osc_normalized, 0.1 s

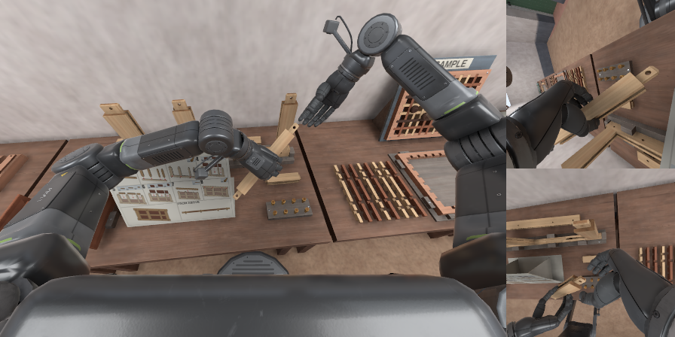R 476 -153 355, -50 63 -59, 64 -19 -74, 48, tips 15 16 124, 22 78 125, 4 78 125, -12 79 121, -27 80 109. L 376 -31 248, 64 -19 -74, 59 75 32, 26, tips 14 -26 124, 21 -67 125, 4 -67 125, -13 -70 121, -27 -65 109. Base. Head 0 55. Camera 64 -1 676, 57 0 -82, 0 -100 0

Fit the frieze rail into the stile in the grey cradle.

[-0.025, 0.047, -0.050, 0.014, 0.014, 0.021, 0.01, 0.000, 0.000, 0.000, 0.000, 0.000, 0.000, 0.000, 0.000, 0.000, 0.000, 0.000, 0.000, 0.000, 0.000, 0.000, 0.000, 0.000, 0.000, 0.000, 0.000, 0.000, 0.76, 0.000, 0.000, 0.000, 0.000, 0.000, 0.000, 0.000, 0.000, 0.000, 0.000, 0.000, 0.000, 0.000, 0.000, 0.000, 0.000, 0.000, 0.000, 0.000, 0.000]
